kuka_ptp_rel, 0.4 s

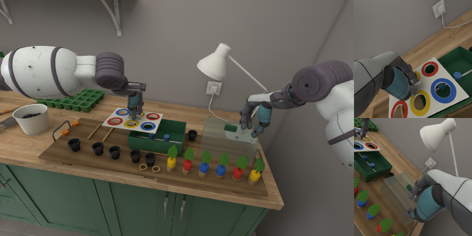R joints 117 77 -61 110 89 -77 14, 673 -415 1144, -1 0 -100, 94 34 -1, 25, tips 21 35 153, 34 81 154, 9 81 154. L joints 133 37 -90 110 66 -83 74, 752 32 1080, 0 0 -100, -100 1 0, 3, tips 22 -46 153, 34 -69 155, 9 -70 154. Torso joints 383. Base. Camera 171 -193 1488, 82 6 -56, 13 -99 8

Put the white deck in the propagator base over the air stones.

R: PTP_REL {A1 -0.18, A2 0.15, A3 -0.05, A4 -0.30, A5 0.18, A6 0.26, A7 -0.39}
R: GRIP(25.0)
L: PTP_REL {A1 -0.36, A2 -2.49, A3 0.17, A4 -0.89, A5 -1.04, A6 -0.47, A7 1.66}
L: GRIP(0.0)
